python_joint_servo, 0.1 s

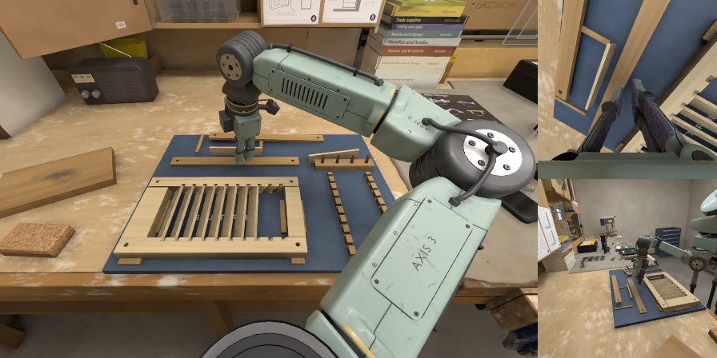R joints 53 108 -73 109 105 -88 -56, 710 70 73, 21 10 -97, -87 -43 -23, 14. Torso joints 600. Base. Head 0 44. Camera 238 0 434, 72 0 -69, 0 -100 0
arm.servo_j([0.917, 1.888, -1.275, 1.900, 1.840, -1.540, -0.974])
arm.gripper.move(0.014)
torso.move(0.600)
base.move(0.000, 0.000, 0.000)
head.move(0.001, 0.767)

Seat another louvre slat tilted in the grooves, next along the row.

arm.servo_j([0.806, 1.906, -1.325, 1.764, 1.848, -1.613, -0.851])
head.move(0.002, 0.767)
